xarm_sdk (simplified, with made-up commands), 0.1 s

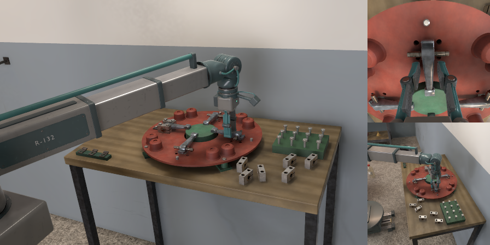R 757 -355 882, 0 0 -100, -100 1 0, 32. Camera -374 -805 1468, 80 44 -41, 44 -89 -9
arm.set_servo_cartesian([756.6, -355.4, 882.3, -179.8, 0.1, -90.4])
arm.set_gripper_position(282)

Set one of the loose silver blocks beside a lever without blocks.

arm.set_servo_cartesian([753.1, -366.2, 906.3, -179.8, 0.1, -91.4])
arm.set_gripper_position(556)
